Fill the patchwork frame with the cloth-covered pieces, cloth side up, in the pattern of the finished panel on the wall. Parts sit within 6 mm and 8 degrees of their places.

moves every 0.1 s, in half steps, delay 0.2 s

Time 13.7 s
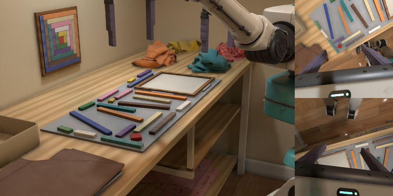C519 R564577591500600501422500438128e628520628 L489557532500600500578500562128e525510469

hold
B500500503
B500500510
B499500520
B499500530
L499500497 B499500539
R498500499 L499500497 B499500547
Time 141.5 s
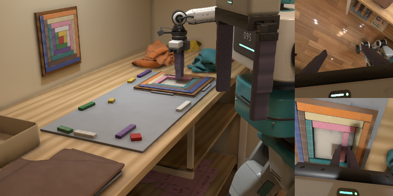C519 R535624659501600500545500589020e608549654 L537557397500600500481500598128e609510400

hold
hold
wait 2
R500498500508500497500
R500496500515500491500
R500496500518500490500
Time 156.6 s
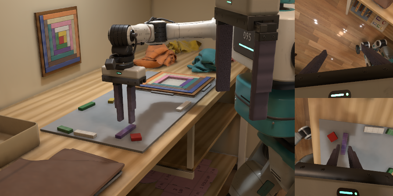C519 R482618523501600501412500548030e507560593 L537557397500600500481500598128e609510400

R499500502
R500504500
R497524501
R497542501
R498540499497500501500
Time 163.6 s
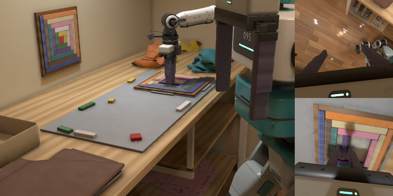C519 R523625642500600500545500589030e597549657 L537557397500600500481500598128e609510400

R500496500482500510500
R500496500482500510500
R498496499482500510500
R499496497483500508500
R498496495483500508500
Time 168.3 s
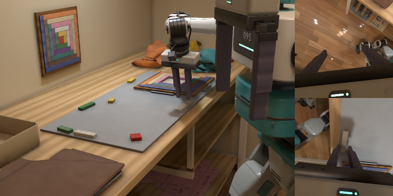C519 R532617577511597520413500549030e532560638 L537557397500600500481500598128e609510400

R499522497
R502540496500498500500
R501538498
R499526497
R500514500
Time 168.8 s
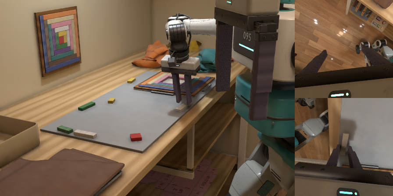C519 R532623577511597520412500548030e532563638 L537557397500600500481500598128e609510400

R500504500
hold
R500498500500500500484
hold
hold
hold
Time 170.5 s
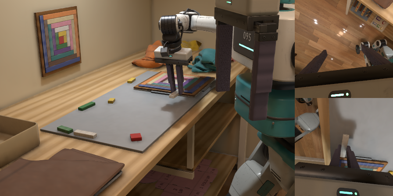C519 R526616591511597519412501548020e545559648 L537557397500600500481500598128e609510400

R472496599
R480498601501498503500
R488500602
R499502603500498500500
R510504603e566496510
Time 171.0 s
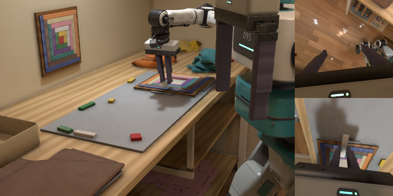C519 R518615619511598519412500547020e566555656 L537557397500600500481500598128e609510399

R520508600502496501500
R527510594
R528510577
R522510557
R513506530
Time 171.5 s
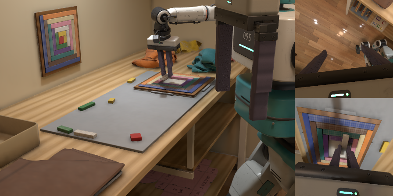C519 R521616647510598519411500546020e585552659 L537557397500600500481500598128e609510400

hold
hold
hold
R501514498509498495500
R501528498517498492500
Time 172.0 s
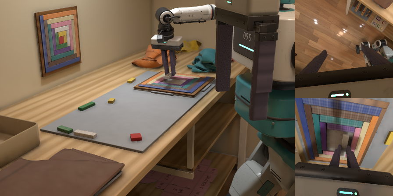C519 R524618655510597520411500545020e591551658 L537557397500600500481500598128e609510400

R498522495514500493500
R497508492503500499500
R498510495491500505500
R499518497483500508510
R501516498486500507500
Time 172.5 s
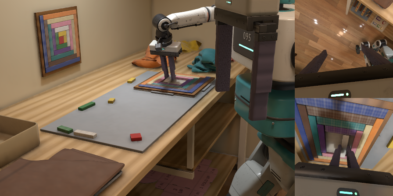C519 R524622654514595528411500545020e586551658 L537557397500600500481500598128e609510400

R500508500
hold
hold
hold
hold
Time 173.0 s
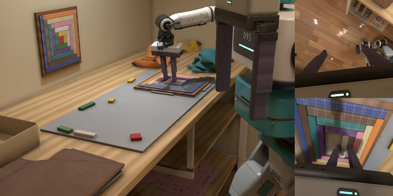C519 R524625654510597520411500545030e590550658 L537557397500600500481500598128e609510400

hold
R500498500498500514500
R499496497495498526500
R500496496495496531500e575502486
R497496497494496532500
R496496498494498532500
R496496500493498530500
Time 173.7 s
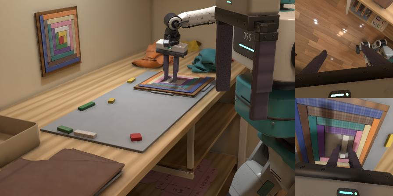C519 R524624653494598518411487544030e601550656 L537557397500600500481500598128e609510400

R482496505496498518500
R473500512
R472500513
R482500510
hold
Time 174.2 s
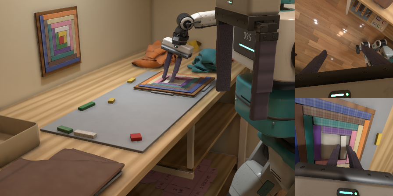C519 R520623654474596513415471543030e613551653 L537557397500600500481500598128e609510400

R497500503
hold
R499500502
hold
R505498498
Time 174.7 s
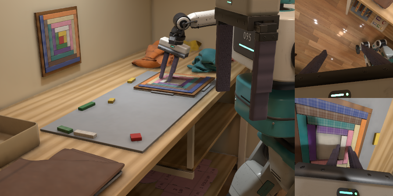C519 R518623656474596513414471543030e610551654 L537557397500600500481500598128e609510400

R511494496e513504495
R513480495e516504494
R509468491e511500496
R493472472498508499500e489500506
R478484452499516497500e453502516
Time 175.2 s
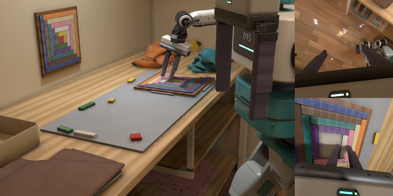C519 R520620655474596513415471543030e612552653 L537557397500600500481500598128e609510400

R464492430498522495500
R457494416496528494500
R453494410495530496500
R451496409497530497500
R451496409495530496500
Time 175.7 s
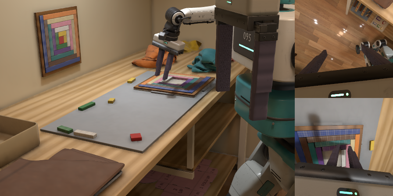C519 R512616637480597516424475559030e597552657 L537557397500600500481500598128e609510400

R451496409495530496500
R452498408495530496500
R452498408495530497500
R452498408495530497500e388508455 Le500498500
R450498407495530497500
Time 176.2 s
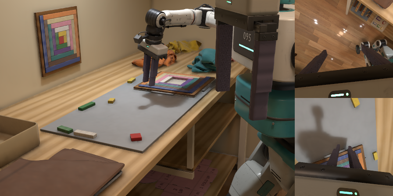C519 R499615612489598517443480579030e562556655 L537557397500600500481500598128e609510400

R450498407494530499500
R452500408494530499500
R451500409494530499500
R450500407494530499500
R450502407494530499500
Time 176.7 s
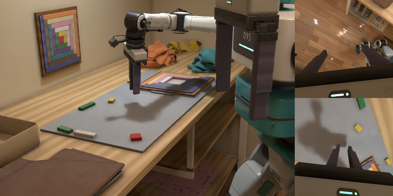C519 R485615586496599514468485594030e533558640 L537557397500600500481500598128e609510400

R450502407496530500500
R450502407495532502500
R450502407493532501500
R450504407493530501500
R450504407494530504500
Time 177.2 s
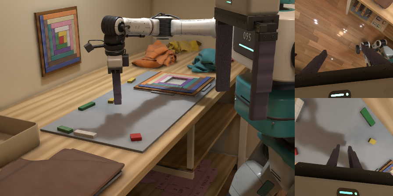C519 R472615560501600509497491600030e515560617 L537557397500600500481500598128e609510400

R450504409494530504500
R448504408494530504500
R449506406494530504500
R450508409494528504500
R457508425496524505500
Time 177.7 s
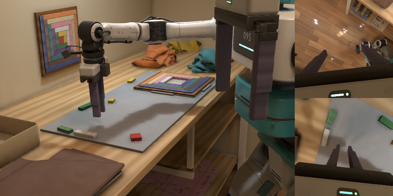C519 R458616534502600504527496596030e507559590 L537557397500600500481500598128e609510400

R468506446496518505500
R482502472496510505500
R493500492
hold
hold
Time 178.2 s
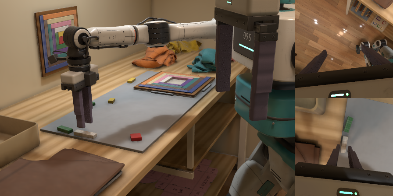C519 R450617519500600500543500590030e507557567 L537557397500600500481500598128e609510400

R497524503
R496544505502500501500
R496542505
R498526499
R500512500
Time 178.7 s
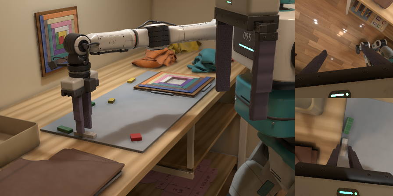C519 R449624520500600500543500590030e507560568 L537557397500600500481500598128e609510400

hold
hold
R500500500500500500484
hold
hold
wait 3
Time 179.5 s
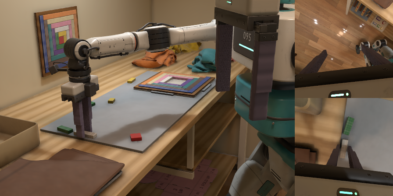C519 R449626520500600500543500590030e507561568 L537557397500600500481500598128e609510400

hold
R500500500500500500491
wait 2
R500480500
R503462503
R514460522
R526470543
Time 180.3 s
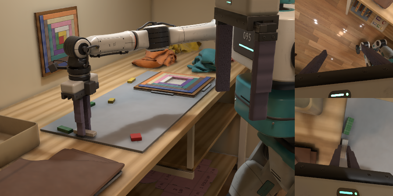C519 R449623520499600500543500590020e507561568 L537557397500600500481500598128e609510400

R542478568
R553486586
R559490593
R559494593
R559496593
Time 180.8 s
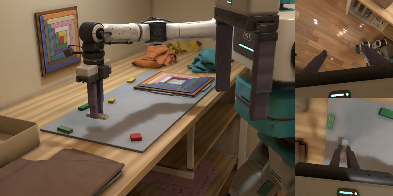C519 R459616536498600500543501590020e507560591 L537557397500600500481500598128e609510400

R558498595
R558496595
R559498593
R559498593502502496500e561490587
R558498595
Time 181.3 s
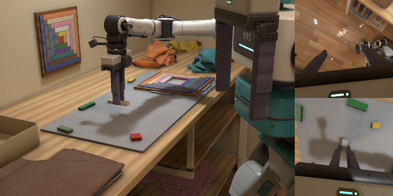C519 R475615562499600500543501590020e517562620 L537557397500600500481500598128e609510400

R559498593
R559500593
R556500594
R557502592
R557502592
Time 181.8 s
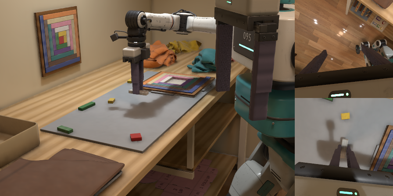C519 R492615588499600500544500590020e537560643 L537557397500600500481500598128e609510400

R557500592500502500500
R557500592
R557502592
R557504592
R557504592
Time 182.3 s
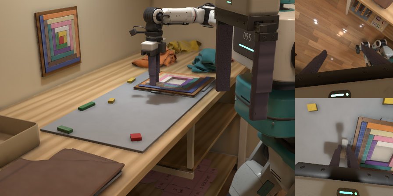C519 R507615614499600500544500590020e566555657 L537557397500600500481500598128e609510400

R557504592e597484499
R557504592
R557506592
R556506589501502498500
R545506576
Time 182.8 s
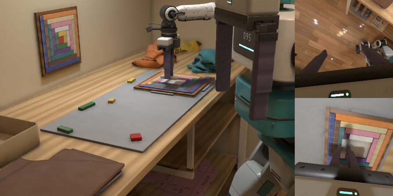C519 R523616639499600500544500590020e594549658 L537557397500600500481500598128e609510400

R534506555e535500490
R517504530
hold
R500500500
hold
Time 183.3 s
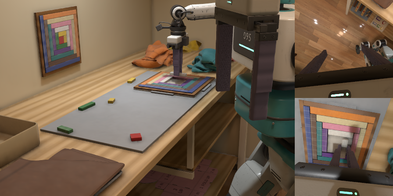C519 R532618655500600500545500589020e608547654 L537557397500600500481500598128e609510400

R500502500498500499500
R503514499494500489500
R503526499489500480500
R497522501492500483500
R494512504499500497500
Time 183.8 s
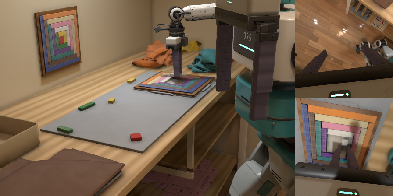C519 R533620654506600497545500589020e605547655 L537557397500600500481500598128e609510400

R498510504508500512500
R500514500511500520510
R501512498506500516500
R503508499
hold
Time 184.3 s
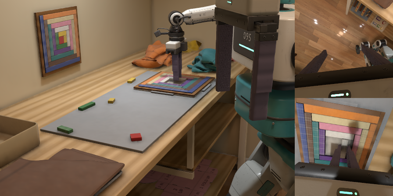C519 R532624655501600500545500589020e605547655 L537557397500600500481500598128e609510400

hold
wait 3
R500498500508500497500
R500496500516500494500
R499496497518500490500
R501496498518500490500
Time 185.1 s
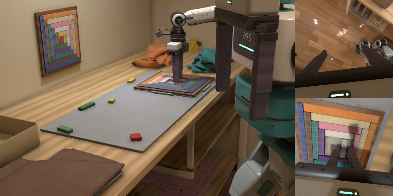C519 R533625655501600502545498589030e606546655 L537557397500600500481500598128e609510400

R502498501518500490500
R501498503518500490500
R499496502517500492500
R503496503515500491500
R510498516510500493500e495504502
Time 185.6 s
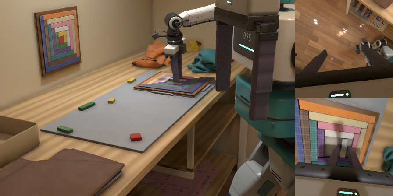C519 R533624655509598519544479587030e599545656 L537557397500600500481500598128e609510400

R512500526
R512500526
R510500518
R505500509
hold
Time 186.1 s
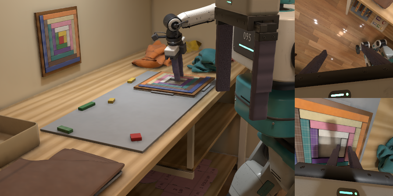C519 R535623659513596526543471585030e598545656 L537557397500600500481500598128e609510400

hold
R497498497
R494494489
R493480486
R492468488500498500500
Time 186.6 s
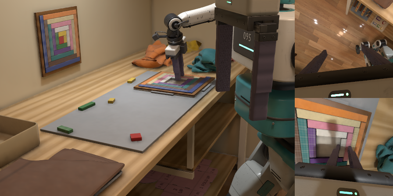C519 R535623660513596526543471585030e599545656 L537557397500600500481500598128e609510400

R475472478499490502500
R456484462497482503500
R438490447495472502500
R425492439493466501500
R418492434493464501500
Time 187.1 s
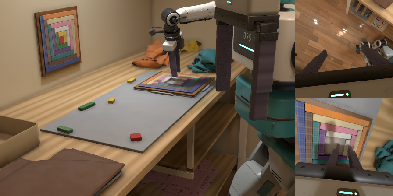C519 R529617654510596526537472589030e594546657 L537557397500600500481500598128e609510400

R419494432493462501500
R419496432491462500500
R418498434491464500500
R416498433493464501500
R418498434493462501500
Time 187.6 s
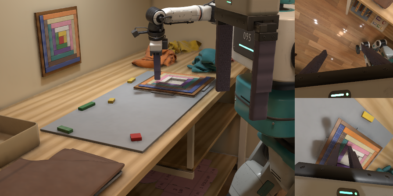C519 R507615635501598521504479598030e572553658 L537557397500600500481500598128e609510400

R419500432491462500500e420520472
R419500432491464500500e423510467
R418500434494464499500e422510460
R418502434494464499500e420518450
R419502432492462498500e422514444
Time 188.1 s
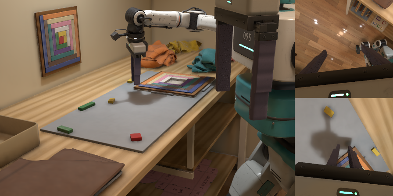C519 R485615617496599513469487594030e549559650 L537557397500600500481500598128e609510400

R419504432493462497500
R418504434495464497500
R418506434495464497500
R418508434495464497500
R420508435495464497500
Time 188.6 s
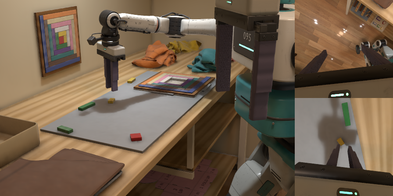C519 R462615598497600505438494578030e527562633 L537557397500600500481500598128e609510400

R435508446495470497500
R451506462496478498500
R473504481
R489502495501496503500
hold
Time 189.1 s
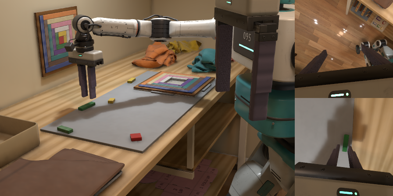C519 R443617582501600500417501556030e512561610 L537557397500600500481500598128e609510400

hold
hold
hold
hold
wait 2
R501524503498502499500
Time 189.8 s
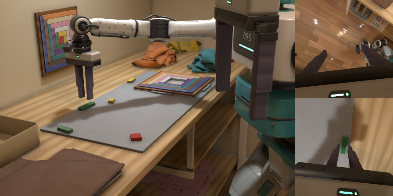C519 R442617581500600500416499555030e511561609 L537557397500600500481500598128e609510400

R501544503498504499500
R499542502
R500526500
R500512500
R500504500
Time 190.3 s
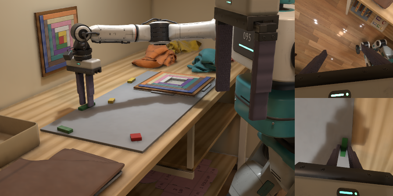C519 R442625582500600500417500556030e512564609 L537557397500600500481500598128e609510400

hold
R500500500500500500484
hold
R500500500
hold
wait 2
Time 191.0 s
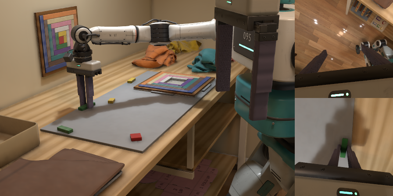C519 R442626582500600500417500556020e512564609 L537557397500600500481500598128e609510400

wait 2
R500500500500500500490
R500496500
R500480500
R504464502
R520462514
R541468530500498500500
R564476547
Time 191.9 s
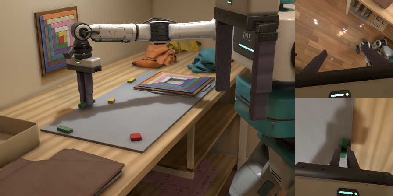C519 R442622582500600500417500556020e512563610 L537557397500600500481500598128e609510400

R583484560501496498500
R589490565499496497500
R591494566499496497500
R590494563499496497500
R590496563
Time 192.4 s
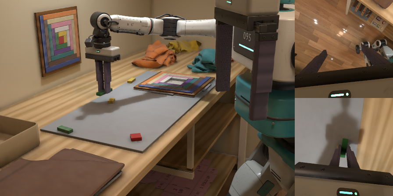C519 R460616595499600500416499554020e525563632 L537557397500600500481500598128e609510400

R591498566499496497500
R591500566
R590500563501496498500
R590500563501496498500
R589502565499496497500
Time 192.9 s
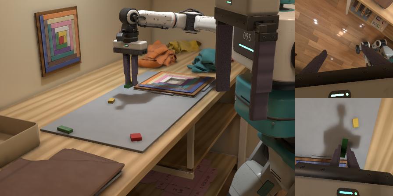C519 R485615613499600500414499551020e550559651 L537557397500600500481500598128e609510400

R589504565
R589504565500498500500
R589504565500496500500e614468502
R590506563e607478492
R584508561501496498500
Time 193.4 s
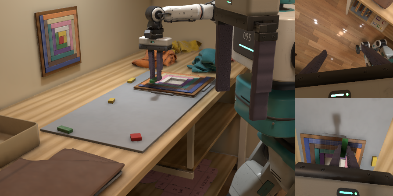C519 R510616631499600500412499548020e581550658 L537557397500600500481500598128e609510400

R571508552501496498500
R553508538
R528504520
R508502506
hold
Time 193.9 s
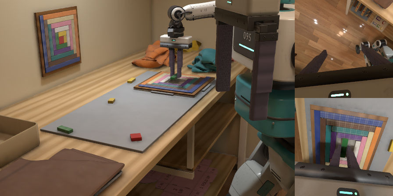C519 R531618646500600500411500545020e606544655 L537557397500600500481500598128e609510400

hold
R499514502511500494500
R497526501522500490500
R495520496517500492500
R495510491
